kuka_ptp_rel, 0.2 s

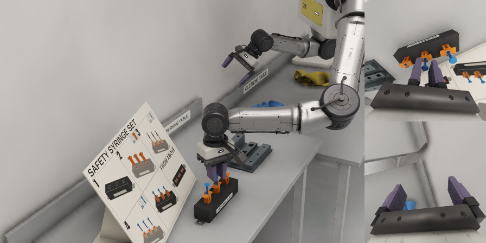R joints -28 17 -9 140 -3 -69 148, 314 -238 151, 67 0 -74, 58 -62 52, 94. L joints 25 45 -25 81 -130 90 122, 504 453 106, 0 0 -100, 93 37 0, 19. Torso joints 560. Base. Camera 682 1614 837, -7 -90 -43, -99 10 -5

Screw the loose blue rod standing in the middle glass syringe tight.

L: PTP_REL {A1 -0.39, A2 -0.47, A3 0.93, A4 0.05, A5 -0.57, A6 0.40, A7 5.36}
L: GRIP(10.0)
